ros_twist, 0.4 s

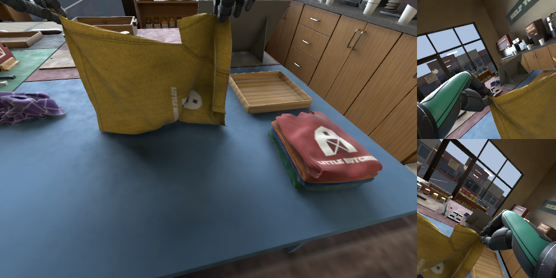R 574 -72 317, 61 6 -79, 79 -4 61, 0, tips 14 40 125, 22 52 126, 4 51 126, -12 47 121, -28 49 109. L 633 234 300, 49 -43 -75, -73 26 -63, 0, tips 15 -40 125, 23 -51 126, 3 -50 125, -13 -47 122, -28 -48 110. Base. Head -6 30. Camera 206 -9 376, 70 -9 -71, -10 -99 3

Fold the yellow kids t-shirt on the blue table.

right_twist: {linear: {x: -0.074, y: 0.017, z: -0.079}, angular: {x: -0.03, y: 0.23, z: 0.11}}
right_gripper: {position: 0.000}
right_thumb: {thumb_x: 0.000, thumb_y: 0.000, thumb_z: 0.000}
right_index: {index_x: 0.000, index_y: 0.000, index_z: 0.000}
right_middle: {middle_x: 0.000, middle_y: 0.000, middle_z: 0.000}
right_ring: {ring_x: 0.000, ring_y: 0.000, ring_z: 0.000}
right_little: {little_x: 0.000, little_y: 0.000, little_z: 0.000}
left_twist: {linear: {x: -0.075, y: 0.016, z: -0.081}, angular: {x: 0.12, y: 0.21, z: -0.01}}
left_gripper: {position: 0.000}
left_thumb: {thumb_x: 0.000, thumb_y: 0.000, thumb_z: 0.000}
left_index: {index_x: 0.000, index_y: 0.000, index_z: 0.000}
left_middle: {middle_x: 0.000, middle_y: 0.000, middle_z: 0.000}
left_ring: {ring_x: 0.000, ring_y: 0.000, ring_z: 0.000}
left_little: {little_x: 0.000, little_y: 0.000, little_z: 0.000}
cmd_vel: {linear: {x: 0.000, y: 0.000}, angular: {z: 0.000}}
head: {pan: 0.00, tilt: 0.00}
